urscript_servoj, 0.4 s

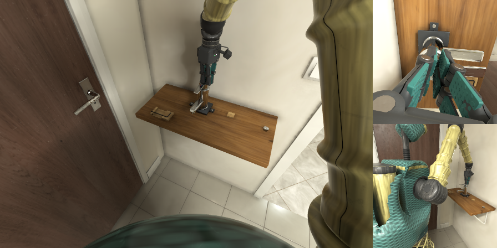R joints 146 -8 1 96 8 -49 135, 775 -142 174, 0 0 -100, -71 70 0, 6. Torso joints 598. Base. Head -4 47. Camera 129 -6 587, 68 -5 -73, -7 -100 0
servoj([2.5439, -0.1431, 0.0176, 1.6837, 0.1390, -0.8628, 2.3525])
rq_move(241)
set_torso([0.598])
set_base([0.000, 0.000, 0.0000])
set_head([-0.0708, 0.8187])

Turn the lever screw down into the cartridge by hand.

servoj([2.5396, -0.2126, -0.0357, 1.6859, 0.2409, -0.8785, 2.6190])
rq_move(254)
set_base([0.000, 0.000, -0.0003])
set_head([-0.0719, 0.8185])
